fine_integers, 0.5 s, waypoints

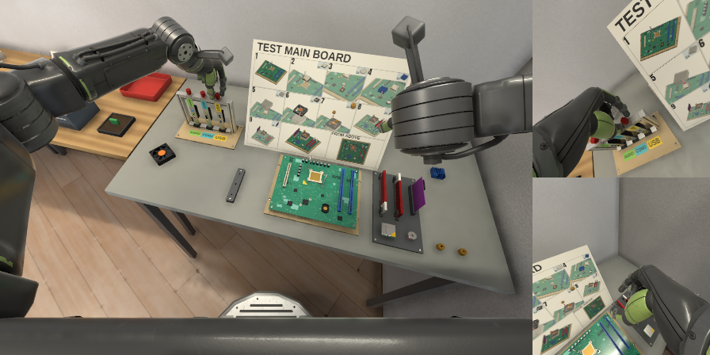R 420 -246 273, 56 9 -83, 23 -97 5, 19, tips 15 23 125, 15 70 125, 6 44 74, -10 40 66, -21 39 60. L 674 144 152, 0 0 -100, -97 25 0, 0, tips 4 -39 124, 27 -58 125, 7 -45 70, -10 -42 61, -22 -41 56. Base. Head 0 56. Camera 95 -1 584, 56 0 -83, 0 -100 0
42044,-24584,27270,-29590,-3777,-9232,1868,1460,2326,12467,1545,7034,12535,594,4355,7423,-963,3987,6604,-2146,3879,5967,67435,14373,15204,-19223,24831,5,0,388,-3878,12410,2652,-5753,12459,697,-4492,6968,-965,-4204,6141,-2170,-4106,5586,0,0,0,4,9793

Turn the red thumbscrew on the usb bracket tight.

42012,-24571,27286,-29582,-3777,-9243,1871,1504,2293,12476,1441,6983,12528,568,4383,7345,-966,3979,6603,-2101,3894,5916,67419,14331,15196,-19217,24844,-6,609,1633,-3457,12270,1549,-6159,12415,692,-4493,6892,-967,-4201,6143,-2147,-4109,5598,-1,-2,-2,4,9793
